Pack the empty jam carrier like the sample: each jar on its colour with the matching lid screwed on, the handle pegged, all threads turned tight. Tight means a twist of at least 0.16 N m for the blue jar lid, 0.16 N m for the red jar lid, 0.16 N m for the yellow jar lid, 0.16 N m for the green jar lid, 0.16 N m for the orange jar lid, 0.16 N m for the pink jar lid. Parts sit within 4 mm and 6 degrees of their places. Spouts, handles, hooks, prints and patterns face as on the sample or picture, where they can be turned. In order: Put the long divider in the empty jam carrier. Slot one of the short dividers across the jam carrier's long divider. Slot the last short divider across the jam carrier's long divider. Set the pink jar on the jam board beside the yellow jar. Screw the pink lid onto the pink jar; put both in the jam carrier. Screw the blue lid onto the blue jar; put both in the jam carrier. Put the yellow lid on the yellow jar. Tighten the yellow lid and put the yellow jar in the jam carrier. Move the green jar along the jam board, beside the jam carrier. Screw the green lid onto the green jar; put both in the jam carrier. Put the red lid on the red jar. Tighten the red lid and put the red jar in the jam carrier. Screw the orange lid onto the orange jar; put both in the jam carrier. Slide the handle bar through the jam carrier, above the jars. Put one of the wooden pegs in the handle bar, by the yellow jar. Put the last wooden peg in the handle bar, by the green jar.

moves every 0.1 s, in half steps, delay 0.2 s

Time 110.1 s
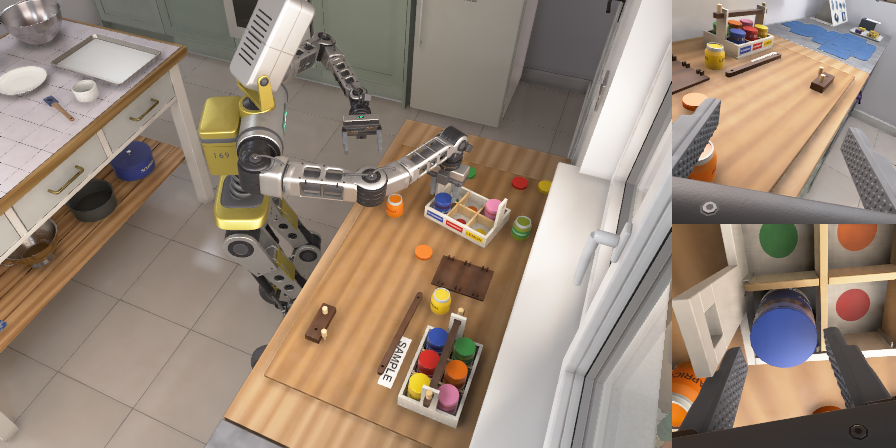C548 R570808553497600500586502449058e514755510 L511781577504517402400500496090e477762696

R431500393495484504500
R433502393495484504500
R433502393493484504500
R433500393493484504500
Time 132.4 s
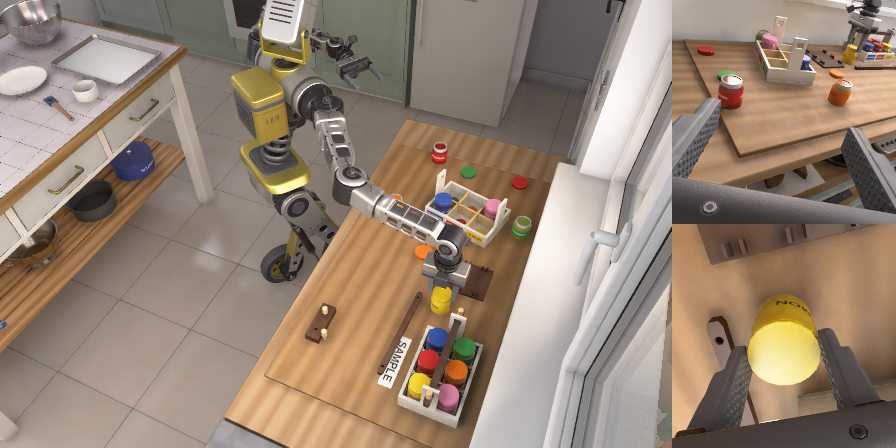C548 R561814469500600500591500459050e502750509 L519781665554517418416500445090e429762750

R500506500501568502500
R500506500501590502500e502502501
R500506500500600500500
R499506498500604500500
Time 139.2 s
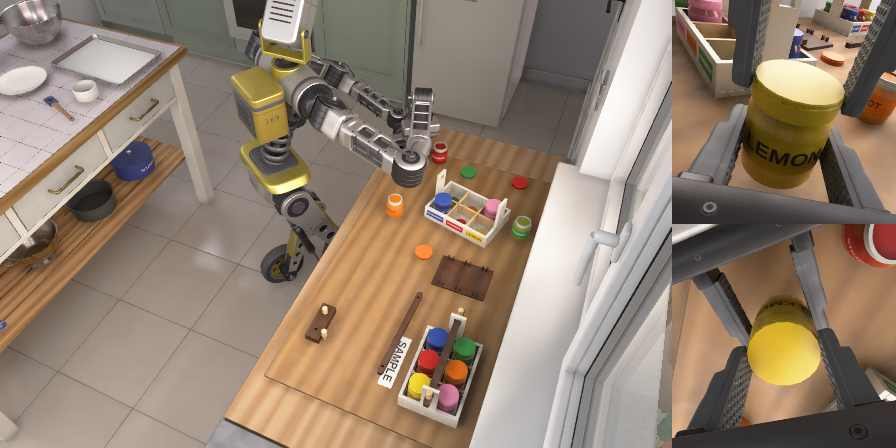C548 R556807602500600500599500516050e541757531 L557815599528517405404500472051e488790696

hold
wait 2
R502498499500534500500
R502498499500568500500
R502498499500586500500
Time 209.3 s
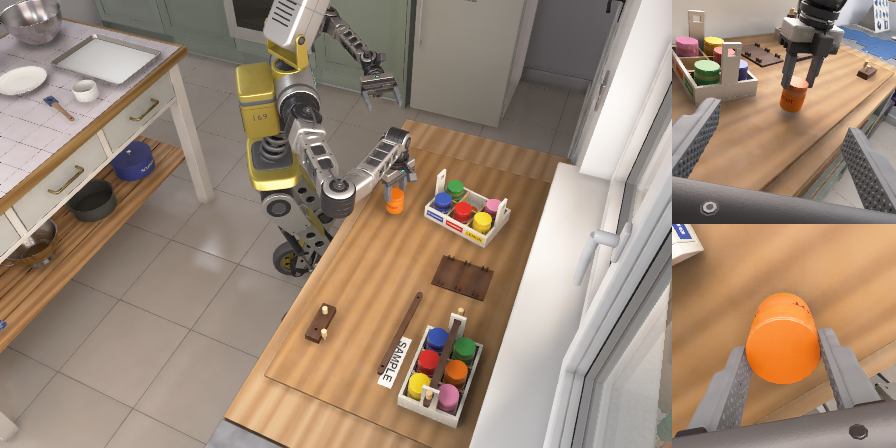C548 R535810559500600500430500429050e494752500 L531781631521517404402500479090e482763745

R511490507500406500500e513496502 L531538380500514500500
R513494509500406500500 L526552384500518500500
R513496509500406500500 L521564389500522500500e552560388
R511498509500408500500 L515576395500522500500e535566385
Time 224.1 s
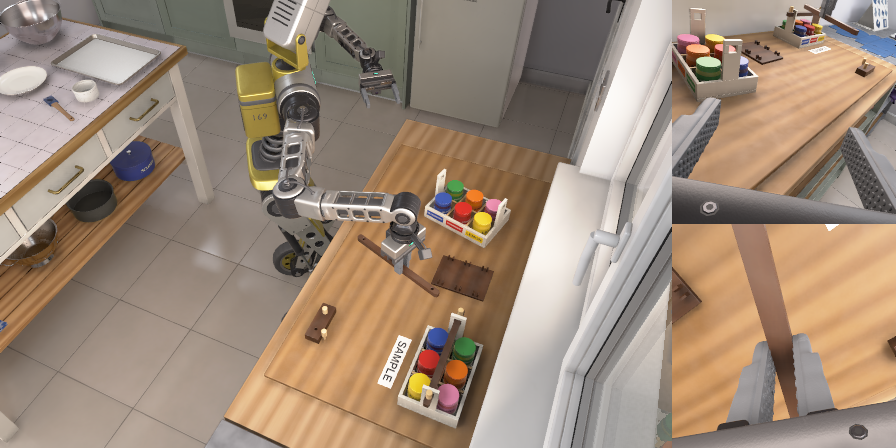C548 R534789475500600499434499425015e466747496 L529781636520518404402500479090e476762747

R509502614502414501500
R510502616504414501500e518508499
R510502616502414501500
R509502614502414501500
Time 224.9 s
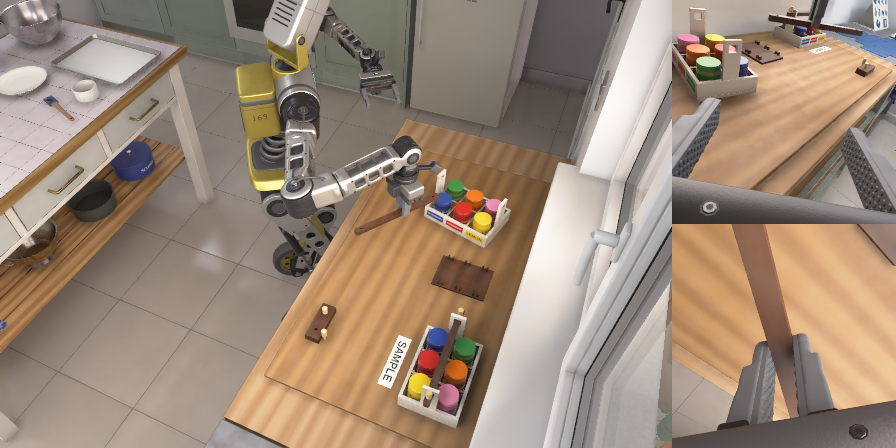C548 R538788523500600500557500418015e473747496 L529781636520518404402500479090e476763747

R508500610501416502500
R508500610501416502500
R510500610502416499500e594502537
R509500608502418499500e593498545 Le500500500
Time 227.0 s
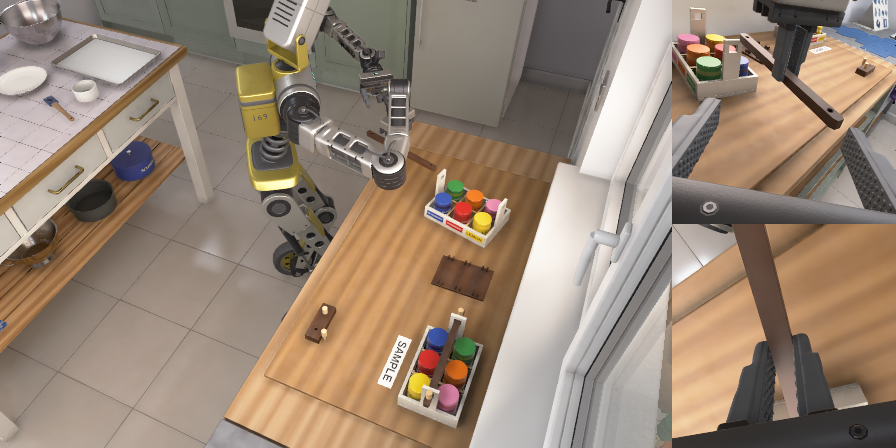C548 R537795594500600500566500575015e527752524 L529781637520518404402500479090e476762747

R508512493
hold
hold
R500500500
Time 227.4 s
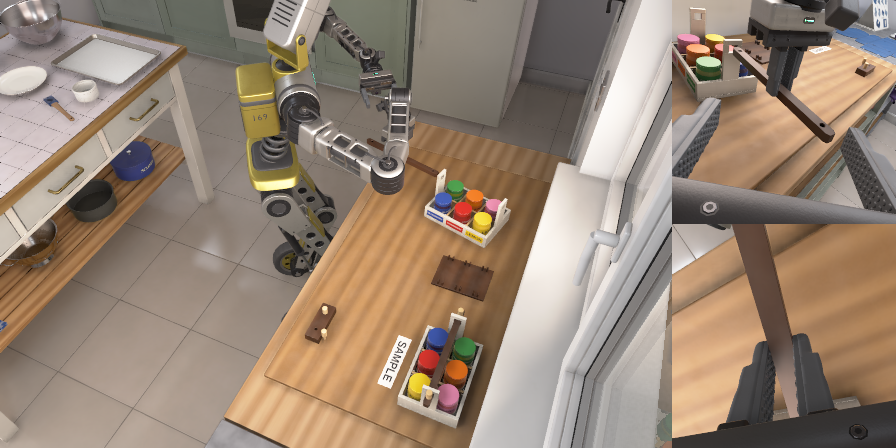C548 R539800594500600501564499577015e526755523 L529781636520518404402500479090e476762747

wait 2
R503500497
R507500494
R508500493e497492497
R508500493
R510498493
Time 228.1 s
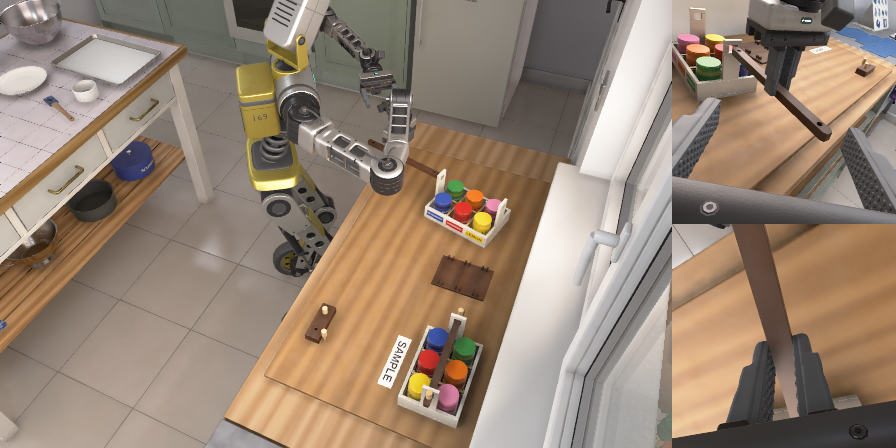C548 R539801593500600501564499577015e526755522 L529781636520518404402500479090e476763747

R508500493
R505500496
hold
hold
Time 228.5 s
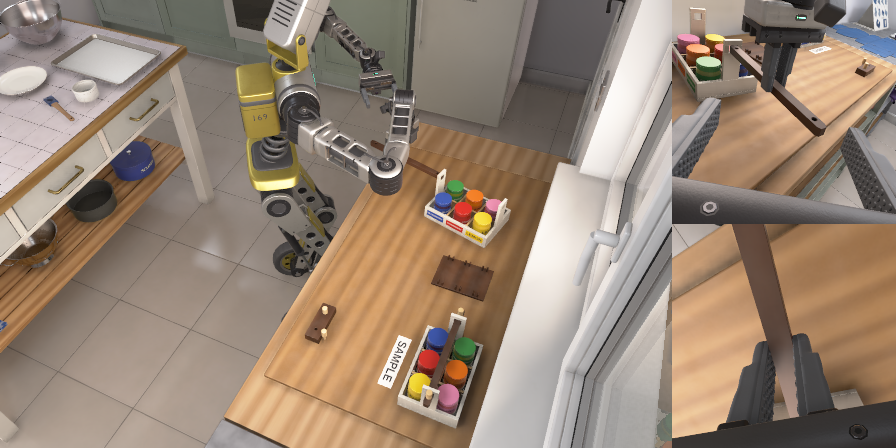C548 R541801591500600501564499577015e525754521 L529781636520518404402500479090e476762747

R518500484
R536500468
R550500458
R559500453
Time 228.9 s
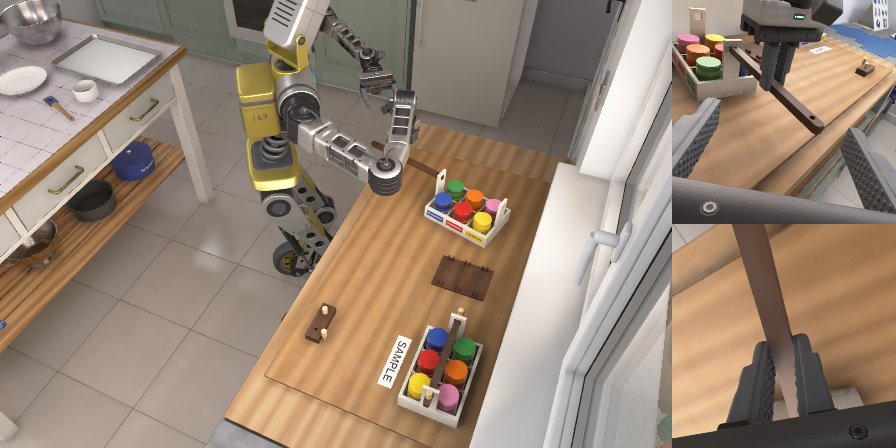C548 R543801590500600501564499577015e524754520 L529781637520518404402500479090e476763747

R562500450
R560500451
R557500454
R550500458
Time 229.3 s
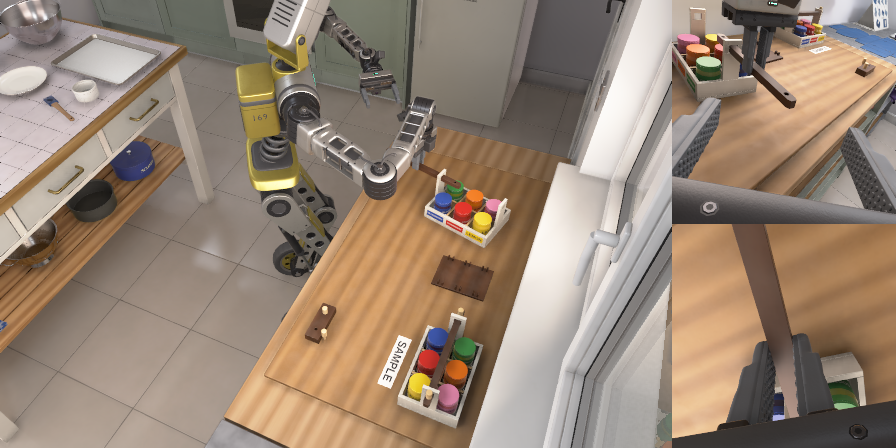C548 R555801580500600501564499577015e521754517 L529781636520518404402500479090e476762747

R535500471
R520498484
R510498493
hold
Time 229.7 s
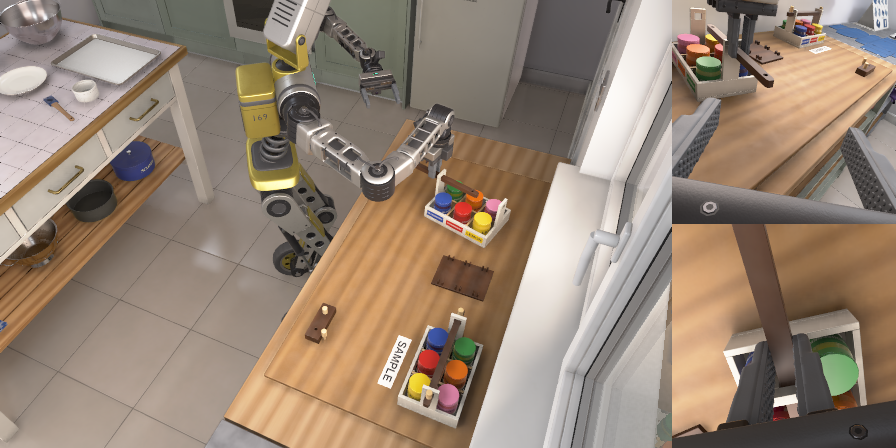C548 R566801571500600501564499577015e520753516 L529781636520518404402500479090e476762747

hold
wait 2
R498502501
R498502501500498500525
R500502500
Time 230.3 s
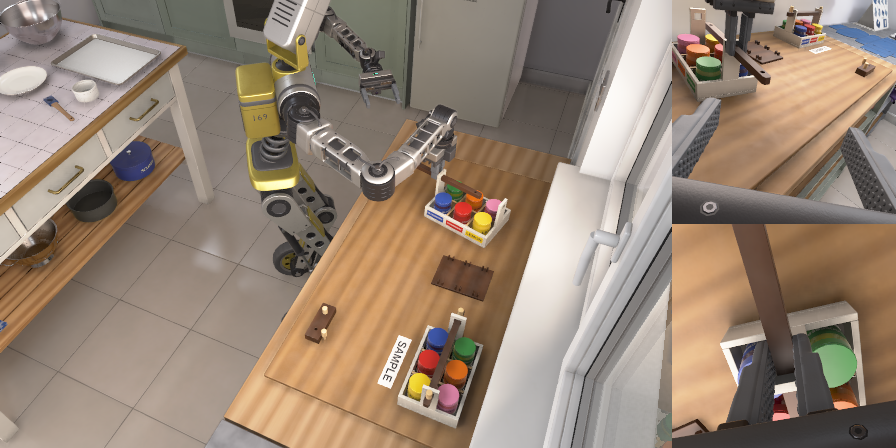C548 R567801570500600501564499577015e520753516 L529781636520518404402500479090e476762747

hold
hold
hold
hold
R500484500
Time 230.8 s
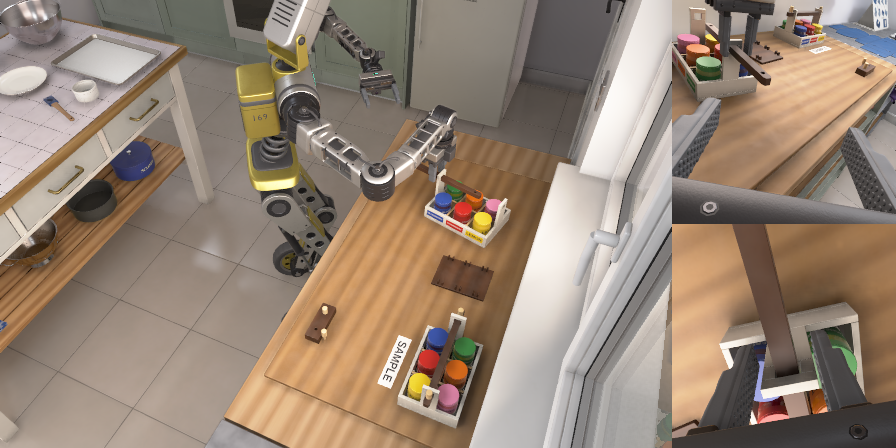C548 R567801570500600501563499578040e520753516 L529781636520518404402500479090e476762747

R501468498
R512454490
R527450479500500500510
R549464460
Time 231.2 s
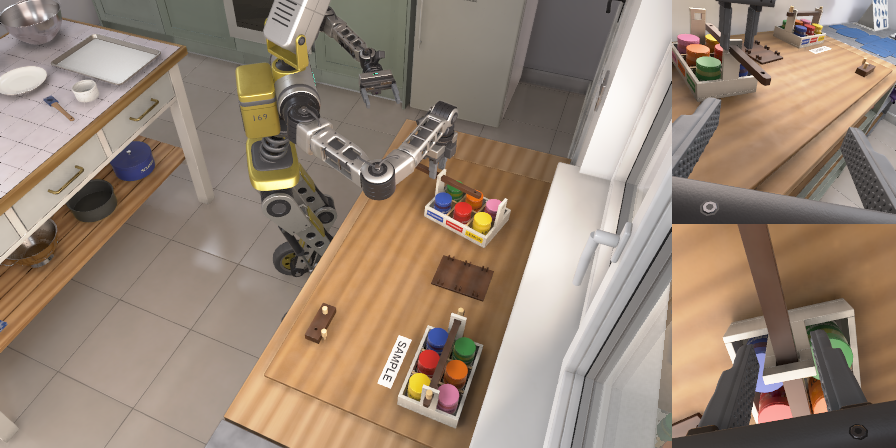C548 R567796570500600501563499578040e520752516 L529781636520518404402500479090e476762747

R567482445498502501500
R565494445
R554500457
R537500470
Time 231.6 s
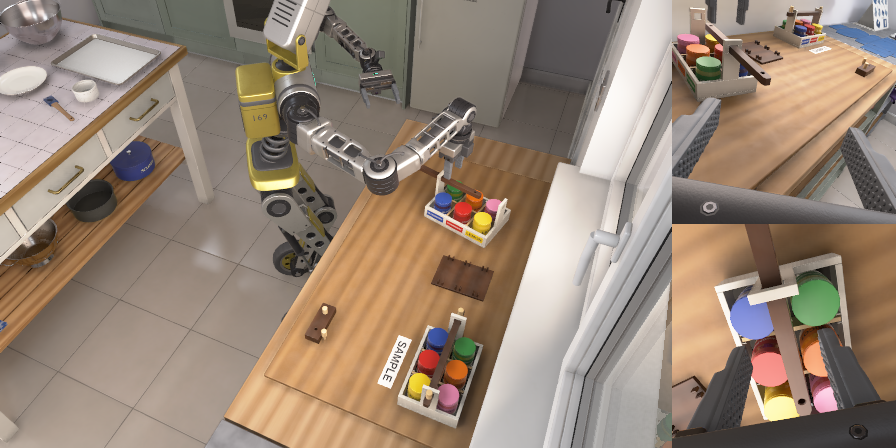C548 R579790560500600500564500577050e522750518 L529781636520518404402500479090e476763747

R522500483
R510500491
hold
hold
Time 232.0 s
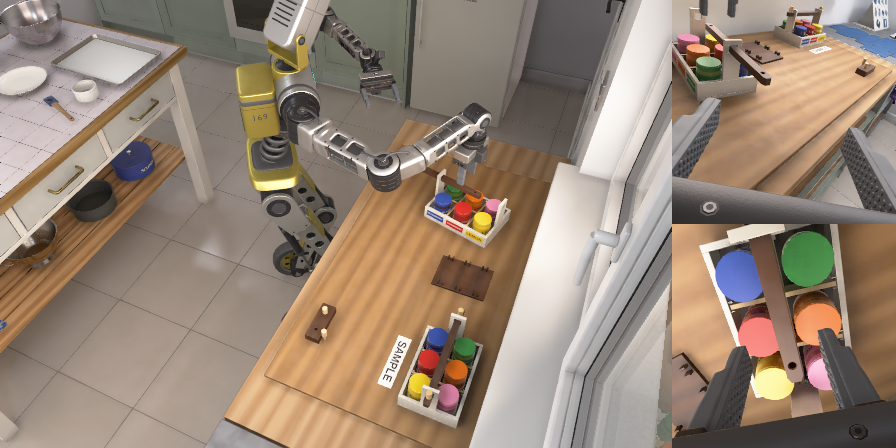C548 R586790555500600500564500577050e524750520 L529781636520518404402500479090e476762747

hold
R500520500500498500484
R500540500
R500546500e496506495
R499542498e497506497
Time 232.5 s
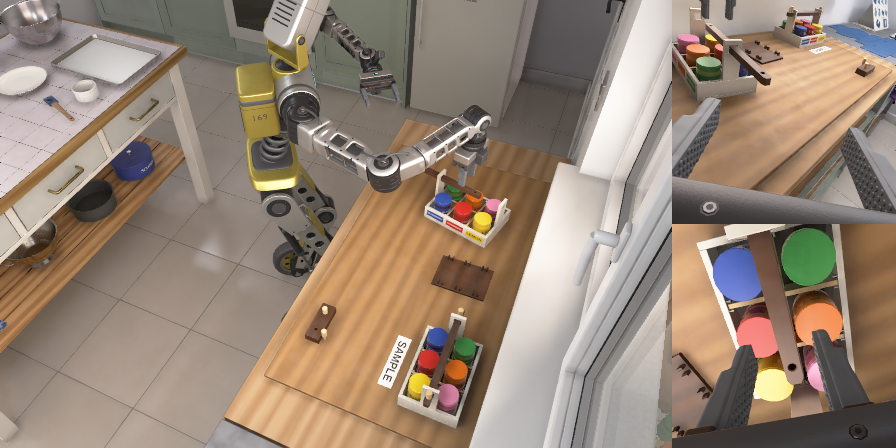C548 R586792554500600500563500578034e524750520 L529781636520518404402500479090e476762747

R500528500
R500520500
R500510500
hold
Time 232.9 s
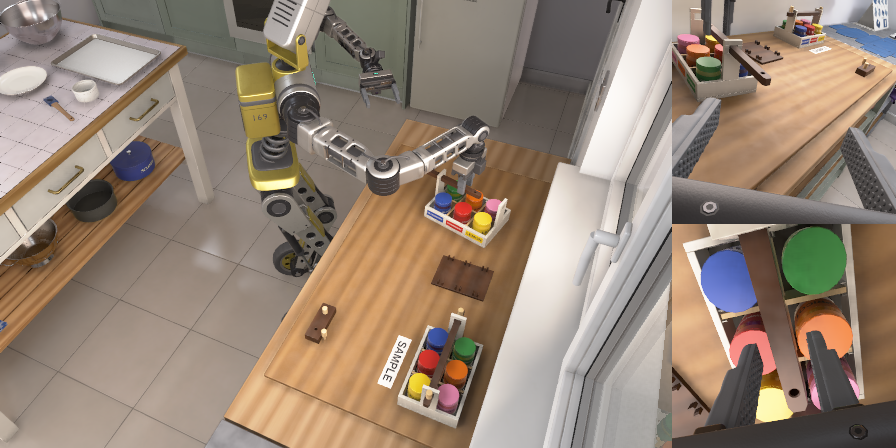C548 R586800554500600500563500578034e523752519 L529781636520518404402500479090e476762747

hold
R500500500500500500466
hold
hold
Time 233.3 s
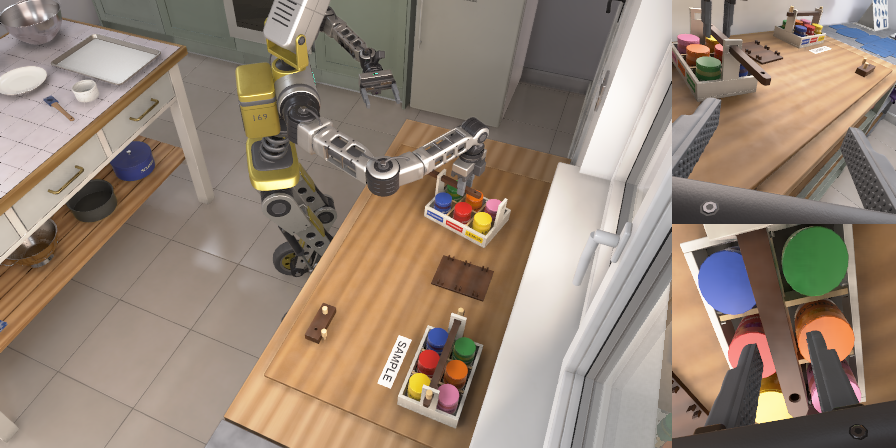C548 R586801554500600500563500578033e523753519 L529781636520518404402500479090e476762747

hold
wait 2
R517500487
R535498471
R545498463
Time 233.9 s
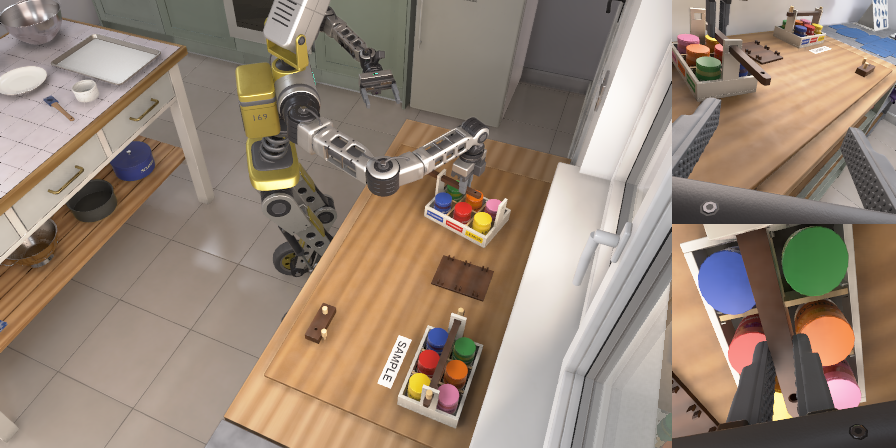C548 R586801554500600500563500578015e523753519 L529781636520518404402500479090e476762747

R545500463
R536500473
R522500483
hold
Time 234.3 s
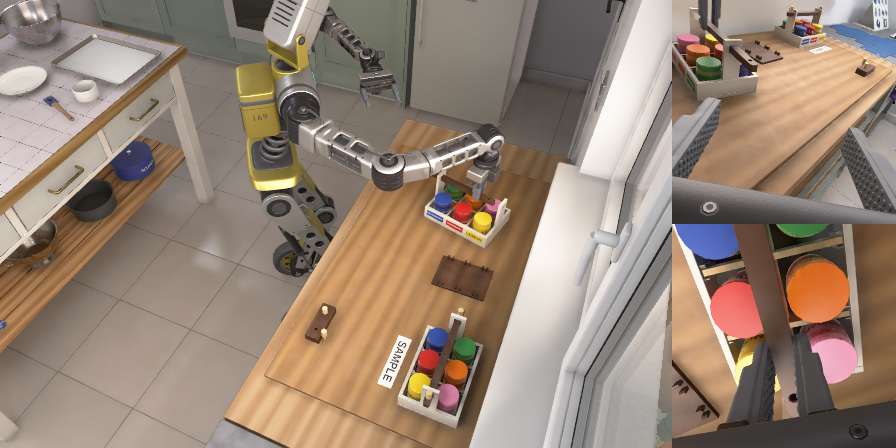C548 R596801546500600500563500578015e527752523 L529781636520518404402500479090e476762747

hold
hold
hold
R503498497
R507498494500502500500
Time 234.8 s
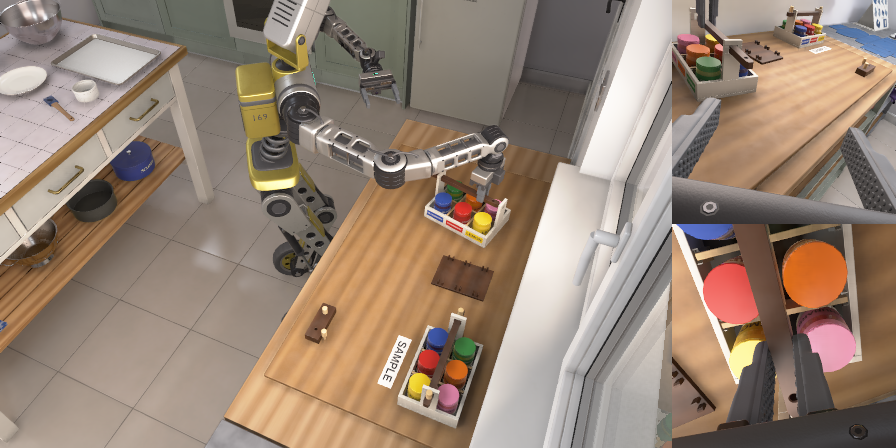C548 R598801545500600500563500578015e528752525 L529781636520518404402500479090e476762747

R510498491
R514500490
R510500493
hold
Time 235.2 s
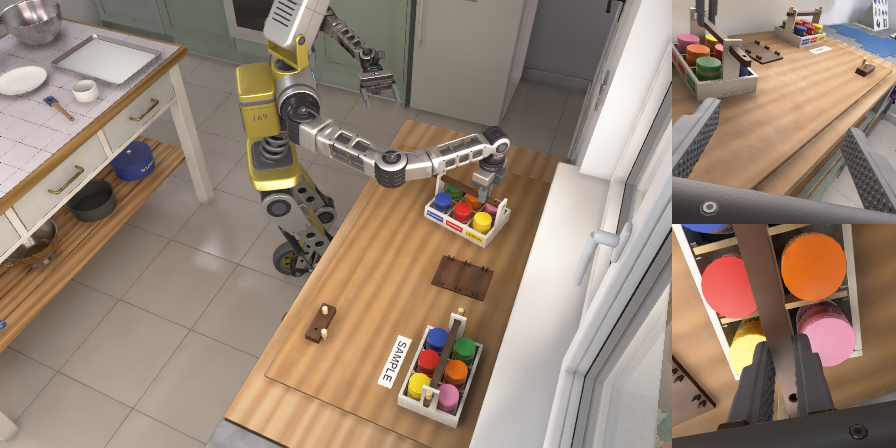C548 R599801544500600500564500577015e529752526 L529781636520518404402500479090e476762747

hold
hold
R515500487
R529502477
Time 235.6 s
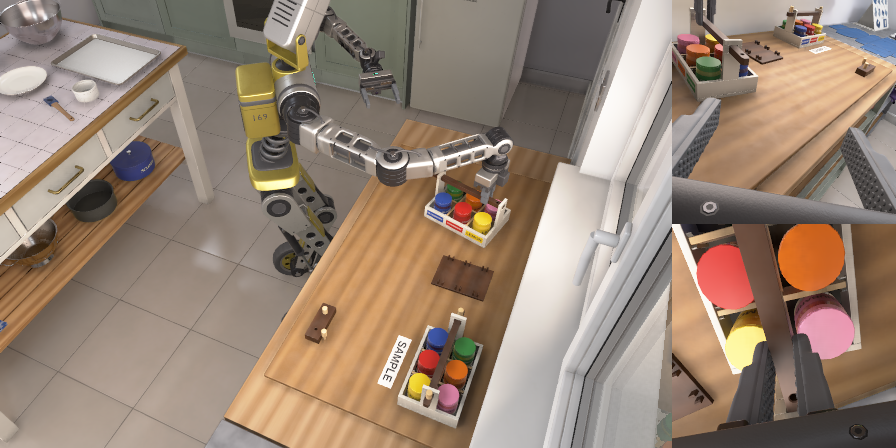C548 R600801543500600500564500577015e530751527 L529781636520518404402500479090e476762747

R529502479
R520500484
R512500490
hold
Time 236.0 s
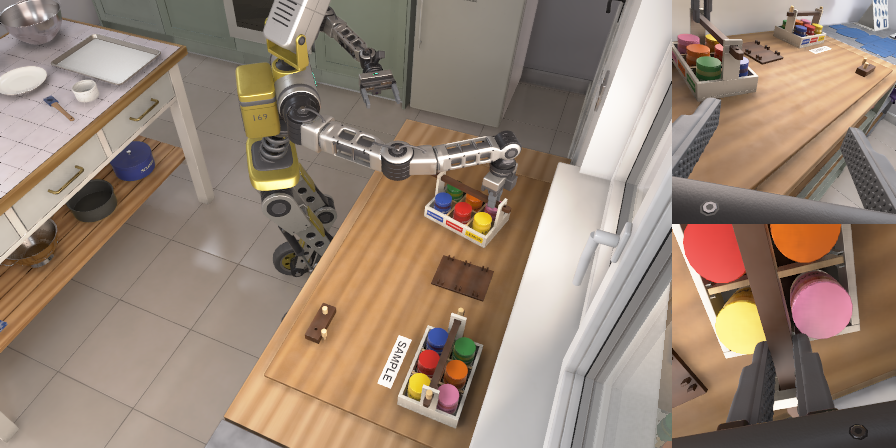C548 R605801539500600500564500577015e533751532 L529781636520518404402500479090e476762747

hold
hold
R500498500500500500519
hold
hold
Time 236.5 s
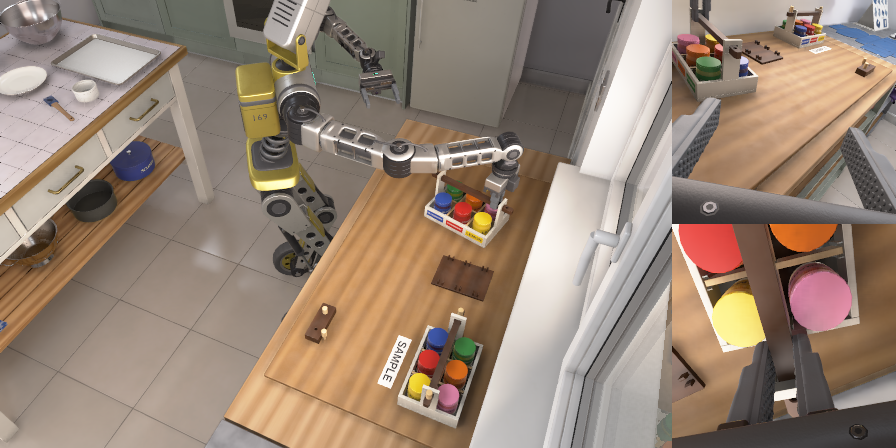C548 R606801538500600500564500577015e534751534 L529781636520518404402500479090e476762747

hold
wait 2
R498482501500502500500
R492462494501508502510
R462458472502528501500
